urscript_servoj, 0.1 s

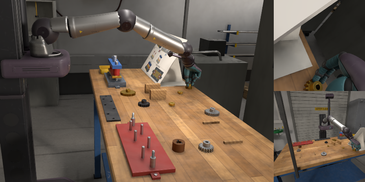R joints 6 81 24 35 3 37 -48, 805 97 26, 0 0 -100, 79 62 0, 18, tips 15 29 124, 23 59 125, 6 66 125, -10 40 64, -21 39 57. Torso joints 762. Base. Camera 181 -1253 447, 22 92 -31, 97 -22 4
servoj([0.1031, 1.4132, 0.4223, 0.6151, 0.0534, 0.6455, -0.8359])
rq_move(206)
set_thumb([0.015, 0.029, 0.124])
set_index([0.023, 0.059, 0.125])
set_middle([0.006, 0.066, 0.125])
set_ring([-0.010, 0.040, 0.064])
set_little([-0.021, 0.039, 0.057])
set_torso([0.762])
set_base([0.000, 0.000, 0.0000])

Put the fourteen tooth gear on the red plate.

servoj([0.1023, 1.4151, 0.4214, 0.6125, 0.0529, 0.6470, -0.8353])
rq_move(255)
set_thumb([0.017, 0.047, 0.119])
set_index([0.022, 0.053, 0.122])
set_middle([0.006, 0.056, 0.122])
set_ring([-0.010, 0.040, 0.061])
set_little([-0.021, 0.039, 0.056])
set_base([0.000, 0.000, 0.0001])
